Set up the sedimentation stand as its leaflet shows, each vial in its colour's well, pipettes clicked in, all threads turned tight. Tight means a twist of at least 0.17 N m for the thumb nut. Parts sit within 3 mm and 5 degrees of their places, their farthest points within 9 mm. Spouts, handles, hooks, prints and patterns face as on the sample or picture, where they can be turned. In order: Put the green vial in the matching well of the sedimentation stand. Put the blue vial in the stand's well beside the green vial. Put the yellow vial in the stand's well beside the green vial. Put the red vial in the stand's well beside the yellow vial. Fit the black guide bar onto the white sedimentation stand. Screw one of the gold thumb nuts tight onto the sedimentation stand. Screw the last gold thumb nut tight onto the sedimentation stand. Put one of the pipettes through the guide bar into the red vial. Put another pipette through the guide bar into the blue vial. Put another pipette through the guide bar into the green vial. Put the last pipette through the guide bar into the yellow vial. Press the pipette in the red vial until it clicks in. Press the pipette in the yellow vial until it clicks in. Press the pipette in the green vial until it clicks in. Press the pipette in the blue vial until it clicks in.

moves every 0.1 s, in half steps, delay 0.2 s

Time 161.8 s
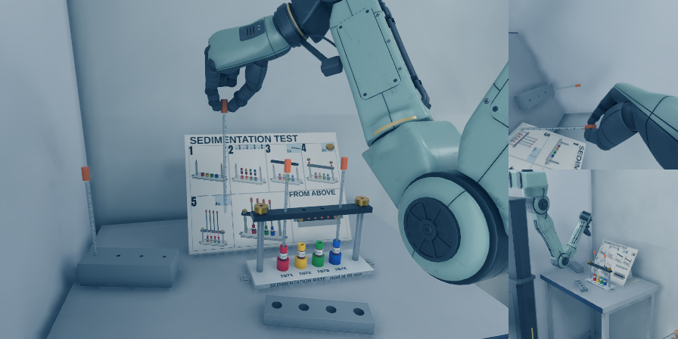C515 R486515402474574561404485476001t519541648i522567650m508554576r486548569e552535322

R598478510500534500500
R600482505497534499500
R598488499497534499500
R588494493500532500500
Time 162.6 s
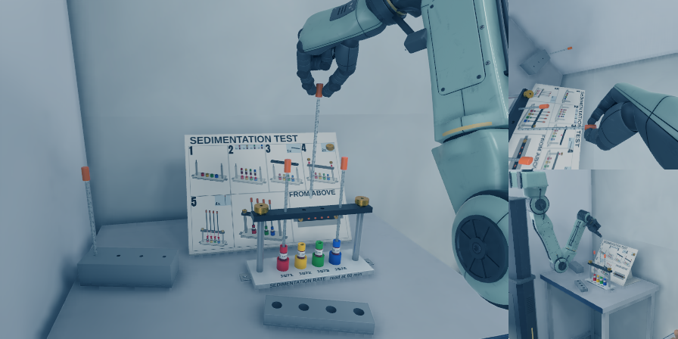C515 R531507405506575566405484527001t519541648i522567650m508554576r486548569e562538316

hold
R500500500
hold
hold
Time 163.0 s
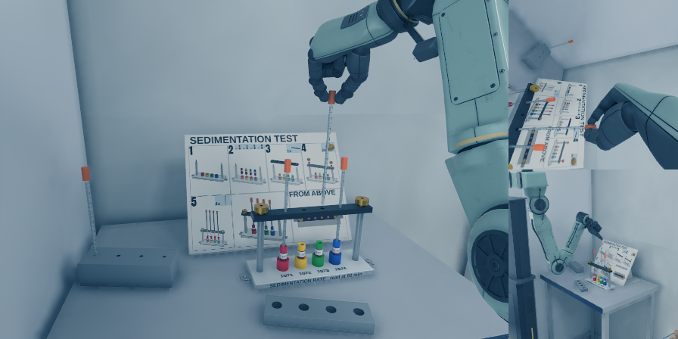C515 R535510404510575566406484532001t519541648i522567650m508554576r486548569e563539312

R500504500
R500508500
R500510500
R500508500
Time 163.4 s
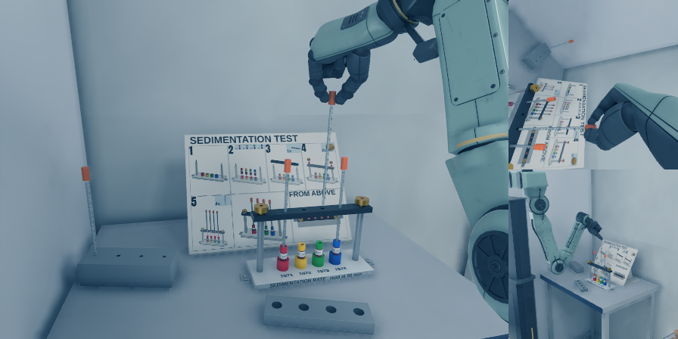C515 R535511404510575566406484532001t519541648i522567650m508554576r486548569e563539311

R500508500
R500508500
R500506500
hold
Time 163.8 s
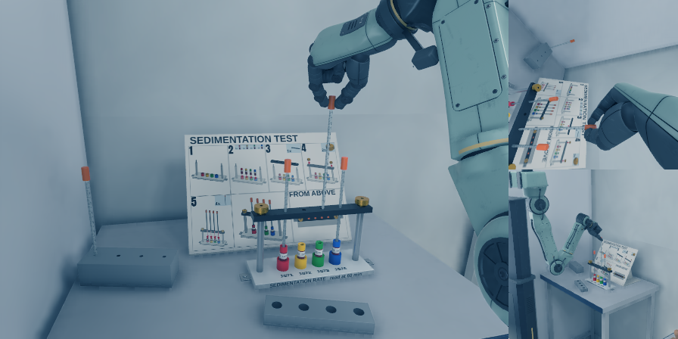C515 R535512404510575566406485532001t519541648i522567650m508554576r486548569e563540309

hold
R500500500
R500504500
R500518500
R500538500
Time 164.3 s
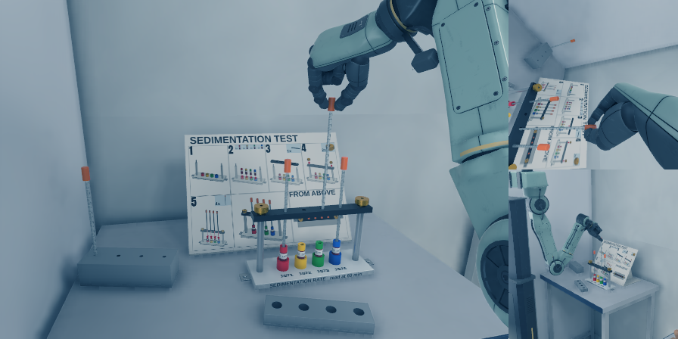C515 R535513404510575566406485532001t519541648i522567650m508554576r486548569e563540308

R500564500
R500586500
R499590498
R499582498
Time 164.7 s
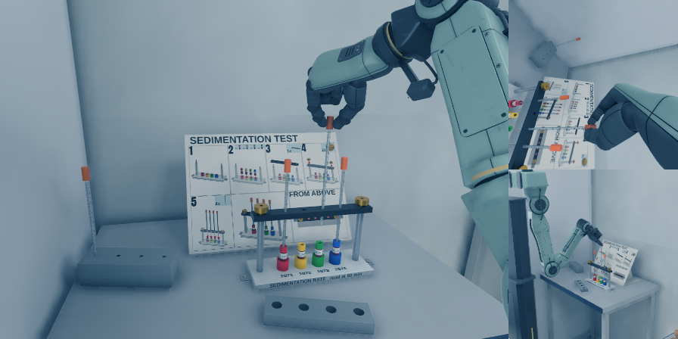C515 R535524404510575565406485532001t519541648i522567650m508554576r486548569e563541301

R500564500
R500542500500500500500
R500520500
hold
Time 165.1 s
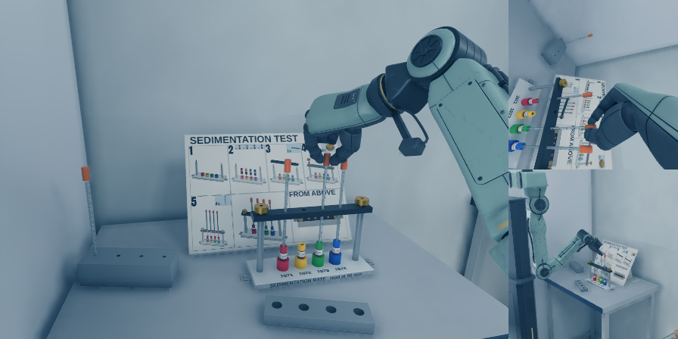C515 R535539404510575565406485532001t519541648i522567650m508554576r486548569e564542287

hold
R500502500t501508498i501493498r500499500
Rt500503499i500497499
R500502500t500499500i500500499r500501500
Ri500501500r500501500
Rt500499500
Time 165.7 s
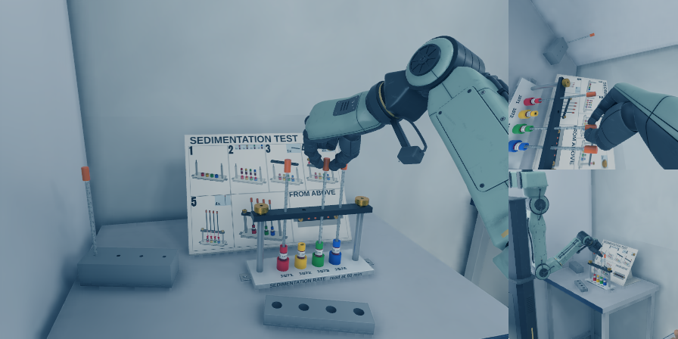C515 R535542404510575565406485532001t519541648i522568650m508554576r486548569e564542286

Ri500501500
R500498500t501497500i500503500
R500494500t501493500i499508500m500499503r500500503
R500480500t500491500i498511500m500500505r500500506
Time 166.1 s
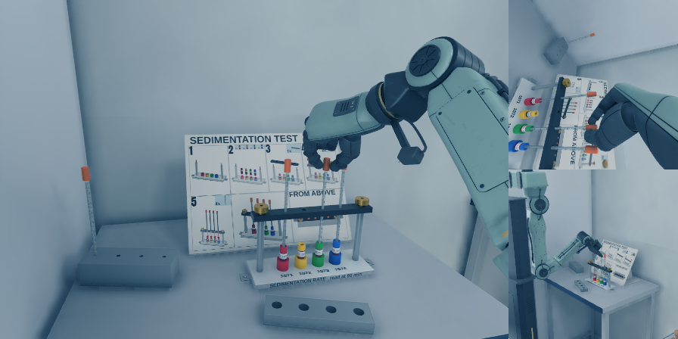C515 R535542404510575565406485532003t518539648i522569650m508554576r486549569e564542285

R496466500t500493500i498509500m500497507r500499507
R471456496500494500500t500497500m500499508r500500506
R450454493500490500500t501500500m500501505r500500504
R462472496m500502504
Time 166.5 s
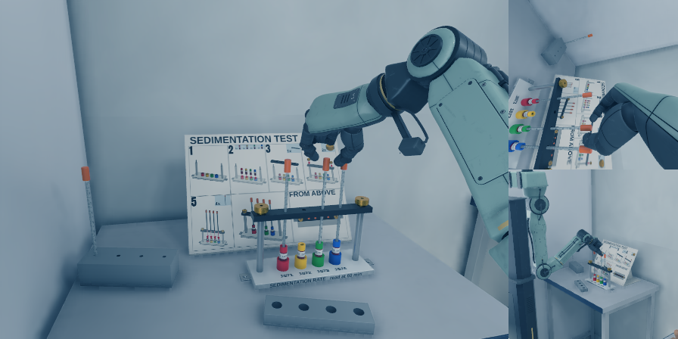C515 R535539404510575565406485532015t519531648i521579650m508553580r486548574e564542288

Rm500500503
R499500498m500500503r500500501
R502500499m500500502
hold
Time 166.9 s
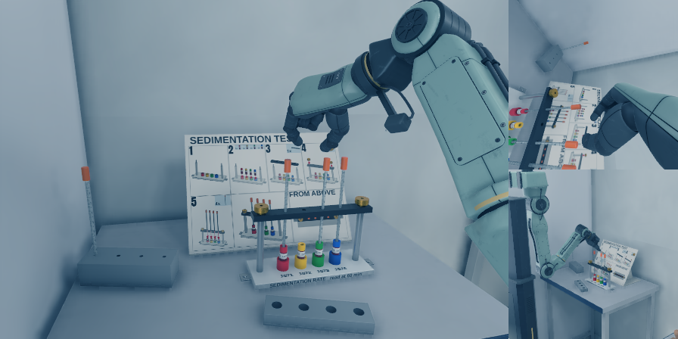C515 R527532403507575566405485528018t520530648i520582650m508552587r486548579e563542293

R494500501500498500500
R467498496499492498500
R436494491499488498500
R422494491500486500500
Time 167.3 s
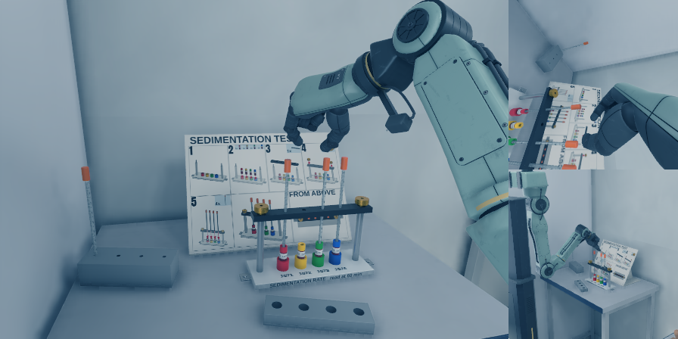C515 R527532403507575566405485527018t520530648i520582650m508552589r486548580e563542293

R422498491500486500500
R422500491500486500500
R422500491500484500500
R422502491500484500500
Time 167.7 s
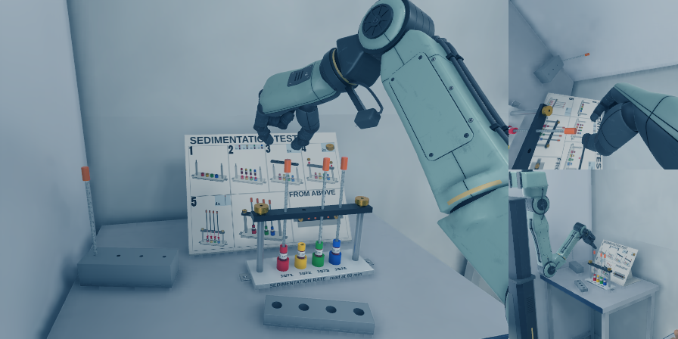C515 R511531401501575566403486518018t520530648i520582650m508552589r486548580e561542297

R423506493498484501500
R423504493498484501500
R421504494500486500500
R421504494500486500500
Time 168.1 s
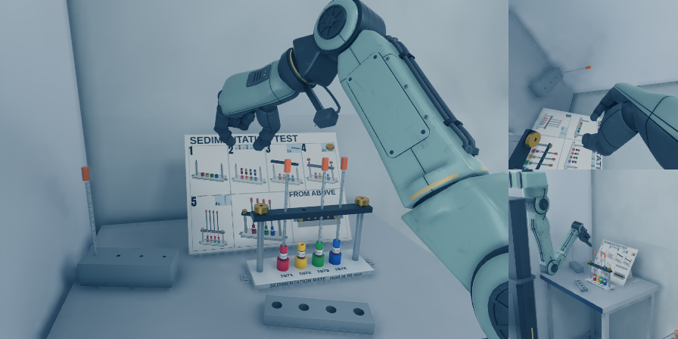C515 R496531400495575566401487508018t520530648i520582650m508552589r486548580e557541302

R422504491501484502500
R422502491501484502500
R423502493500484500500
R423502493500484500500
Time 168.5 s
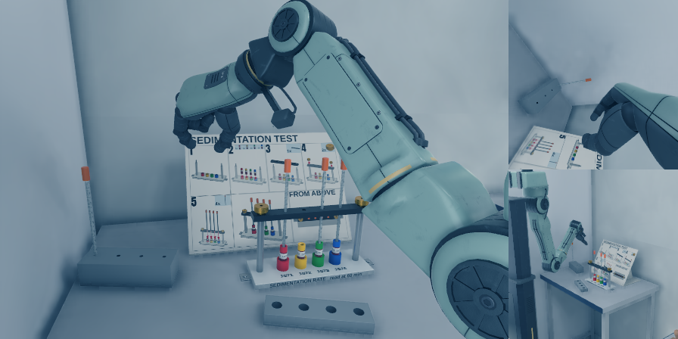C515 R476533398488576564401487496018t520530648i520582650m508552589r486548580e551539307

R421502494500486500500
R421502494498486501500
R423500493498484501500
R423500493500484500500
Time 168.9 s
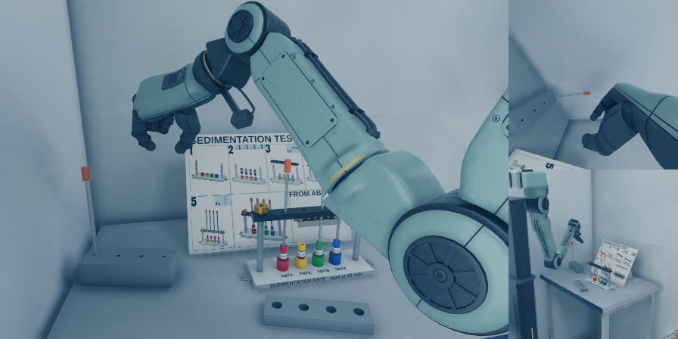C515 R458533396481576563402488485018t520530648i520582650m508552589r486548580e543537312

R425502492501486502500
R428504493501486502500
R433506495500486500500
R445508496500488500500
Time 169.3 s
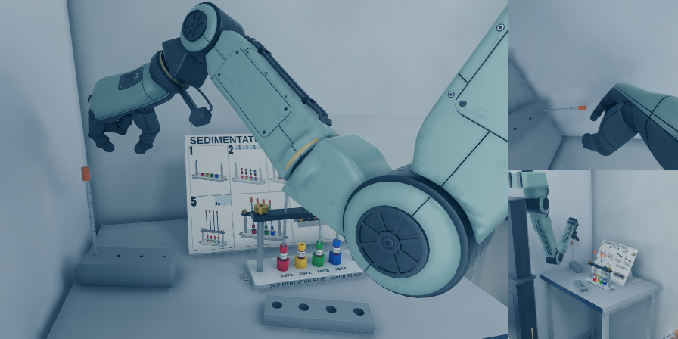C515 R440534395475576560404488474018t520530648i520582650m508552589r486548580e535533318

R455510495500492500500
R470514497501494502500
R481516498501496502500
hold
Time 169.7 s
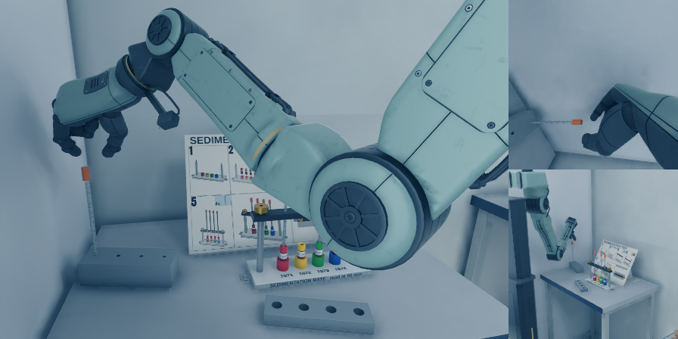C515 R427536394470576558407489466018t520530648i520582650m508552589r486548580e528529321

hold
R500500500
hold
hold
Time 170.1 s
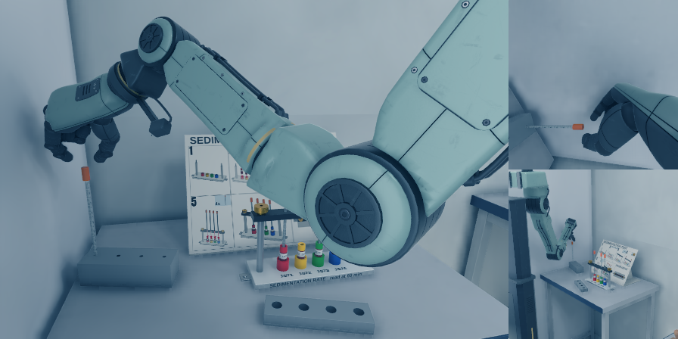C515 R424538393469576557407489464018t520530648i520582650m508552589r486548580e527529321

hold
R500512500t500503500i501495500
R500524500t500504500i501494500
R502530499t500504500i501494500
R502528499t499504500i500494500
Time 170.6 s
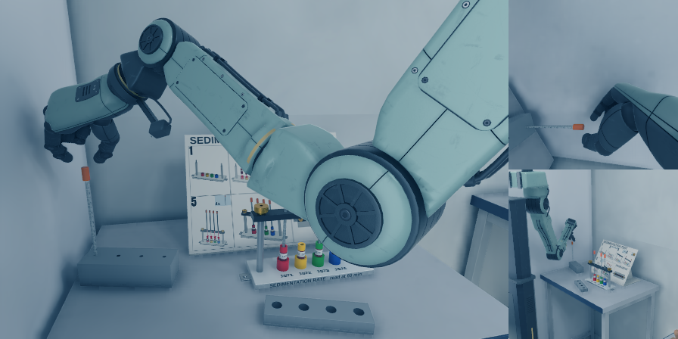C515 R424539393469576557407488465016t520531648i520581650m508552589r486548580e527529321

R500520500i500494500
R500512500t500503500i500494500
Rt500504500i501494500
Rt500504500i501494500
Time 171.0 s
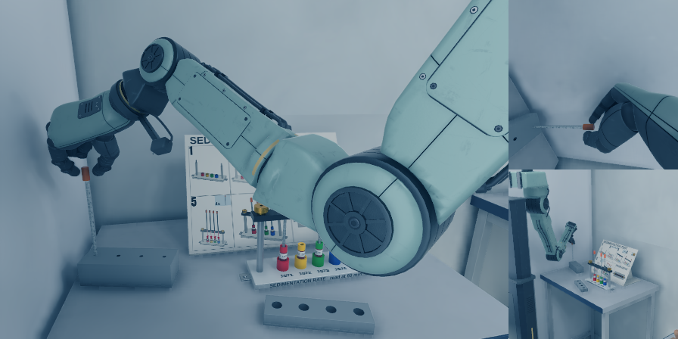C515 R424544393469576557407488465007t519536648i521573651m508552589r486548580e529530320

R500500500t500504500i501493499
Rt500501500i500496499
Rt501506498i501494497m500500498r500501498
Rt502510497i502491497m500500496r500500496
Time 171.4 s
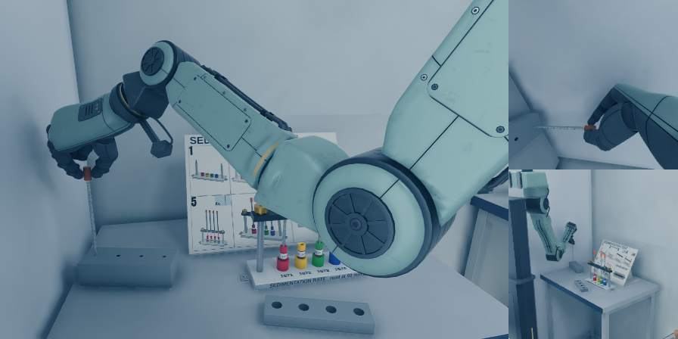C515 R424545393469576557407488465002t519539649i522567651m508552589r486548580e529530320

R500498500t502511497i502491497
R500484500i501490497m500500496r500500496
R500468500m500500496r500500497
R500450500m500500496r500500497
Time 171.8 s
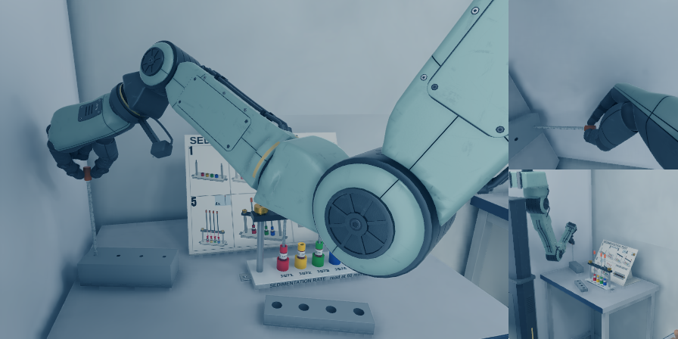C515 R424545393469576557407488465001t519540648i523566650m508553586r486548576e529530320

R500442500m500500496r500501497
R500450500
R500464500t501511497m500500497r500501497
R500482500m500500497r500501497
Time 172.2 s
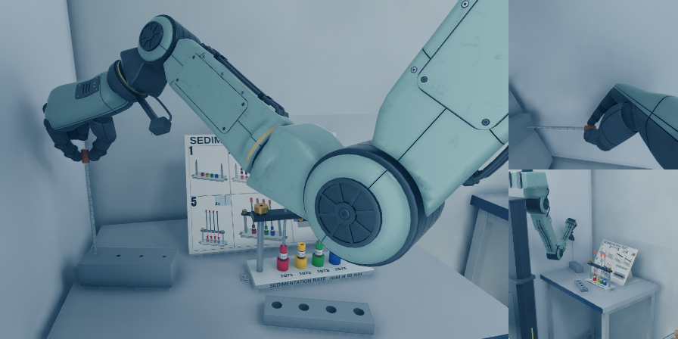C515 R424535393468576557407488464001t519539649i522566650m508553581r486549572e527528322

hold
Rm500501498r500501498
hold
Rr500499500
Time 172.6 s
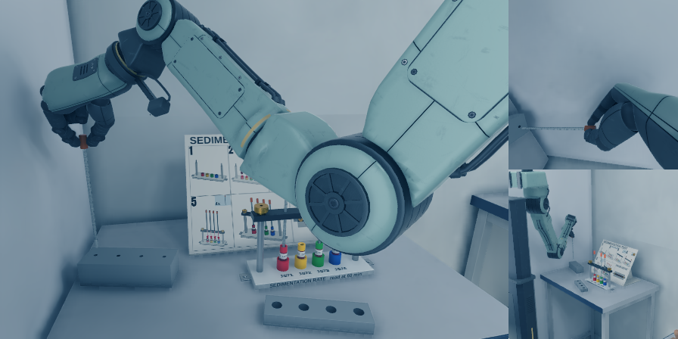C515 R424530393469576557407488465001t519540648i522566650m508553577r486550569e525527323

hold
hold
Rr500499501
hold
Rr500499501
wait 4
R511486504500504500500
R525472506500510500500
R551468509500520500500
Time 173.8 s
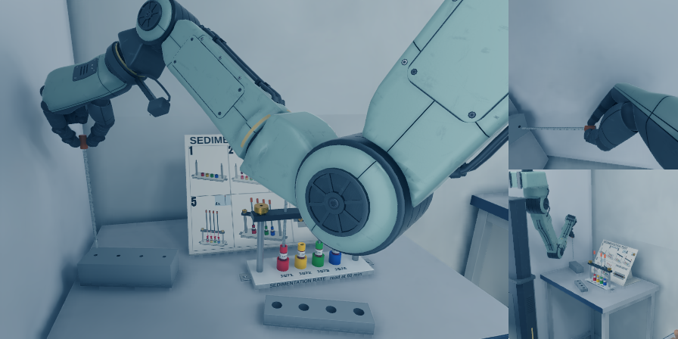C515 R424530393469576557407488465001t519540648i522566650m508554576r486548569e525527323

R573472513500530500500
R585478514499536498500
R588482515499538498500
R588486517500538500500
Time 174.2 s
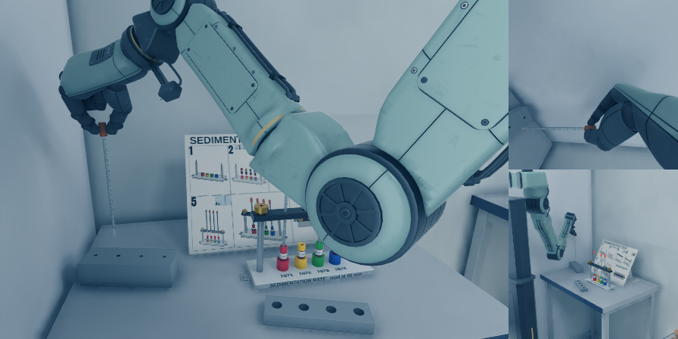C515 R435524395477576561403488478001t519540648i522566650m508554576r486548569e528529321

R588486517500538500500
R589484519502540499500
R592484520502540499500
R591482522502540499500
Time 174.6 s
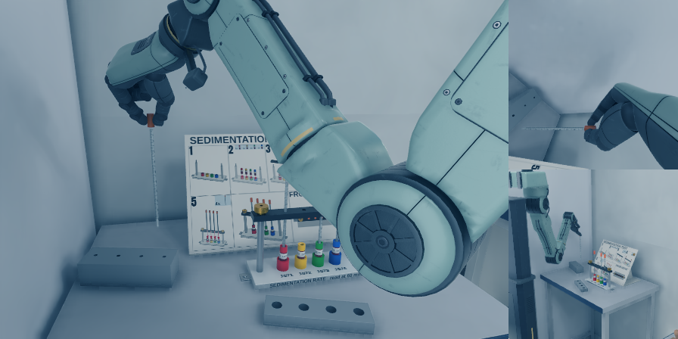C515 R455521399494576565401487506001t519540648i522566650m508554576r486548569e535533317

R593480526501540497500
R593480526501540497500
R591480527500540500500
R590478525500540500500
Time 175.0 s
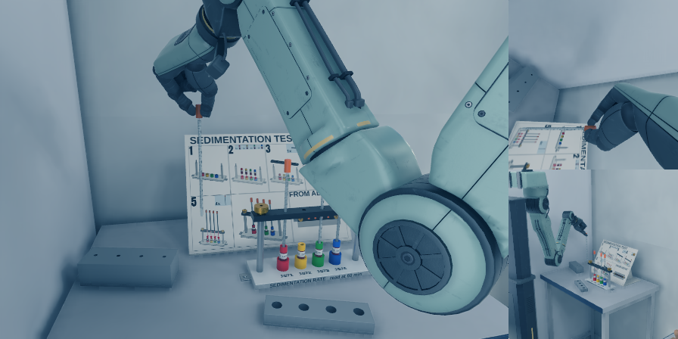C515 R474517403511575565406487531001t519540648i522566650m508554576r486548569e539535315

R590476521501540497500
R587476513499538498500
R583478506499538498500
R577480498499540498500
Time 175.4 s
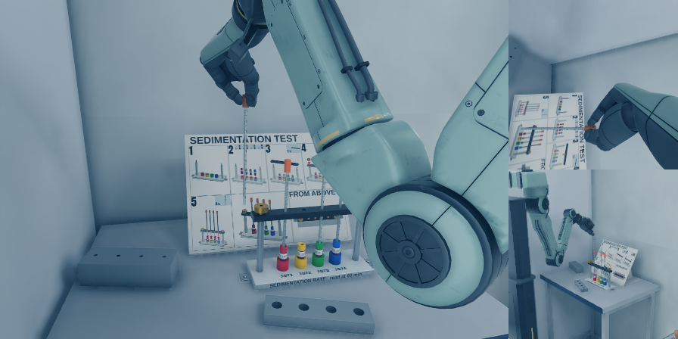C515 R495512408529576559419486557001t519540648i522566650m508554576r486548569e540535316

R573484491497540499500
R566490485497536499500
R556498482497532499500
R536508482497522499500
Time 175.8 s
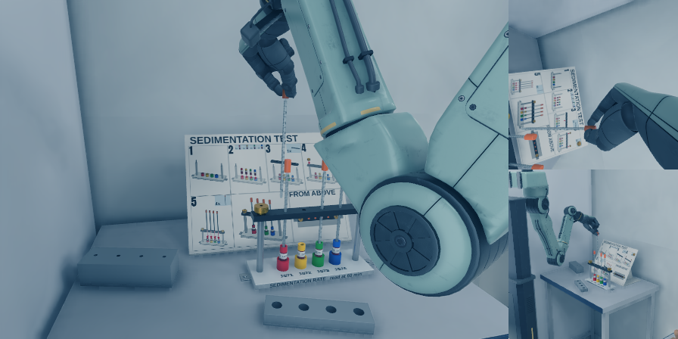C515 R515507408546577545442487580001t519540648i522566650m508554576r486548569e540534319

R519518489497512499500
R508514494499506498500
hold
R500502500499502498500
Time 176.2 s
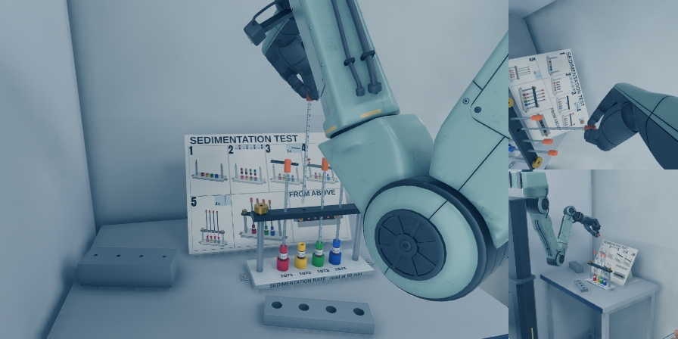C515 R524508404552577536456488589001t519540648i522566650m508554576r486548569e541535317

hold
hold
R500504500
R500508500
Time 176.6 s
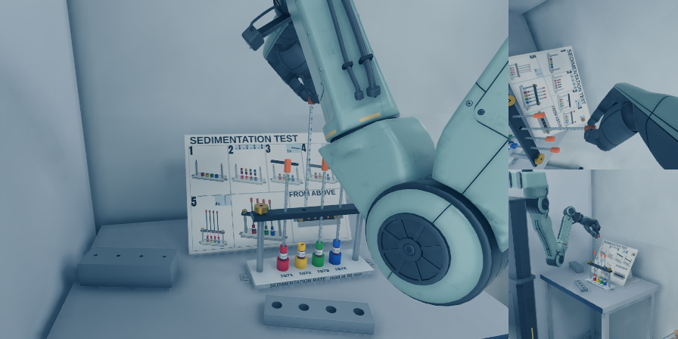C515 R525510403554577535458489590001t519540648i522566650m508554576r486548569e541535317

R500510500
R500508500
R500508500501500502500
R500508500
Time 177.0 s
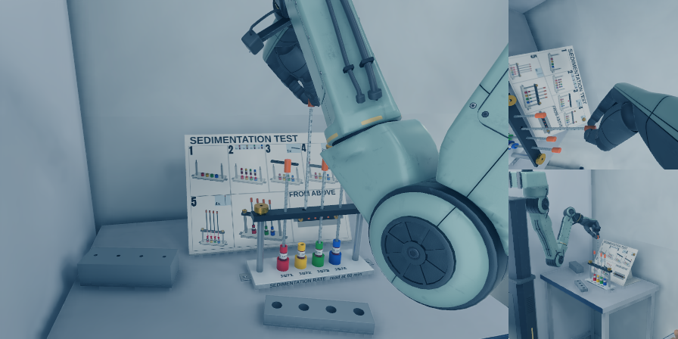C515 R525511403554577534458489590001t519540648i522566650m508554576r486548569e542535316

R502506499
hold
hold
hold
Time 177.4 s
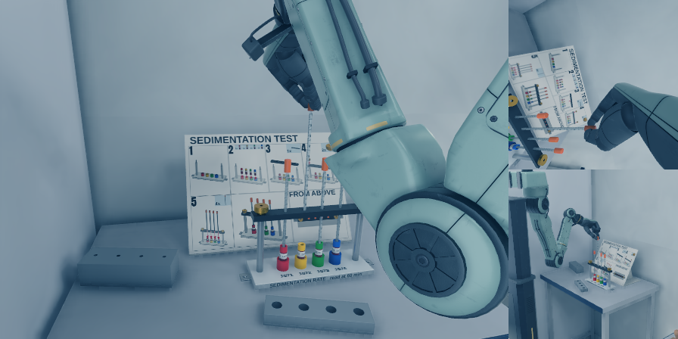C515 R525513403553577535458488590001t519540648i522566650m508554576r486548569e543536315

hold
R500518500
R500540500
R500566500
R499586498
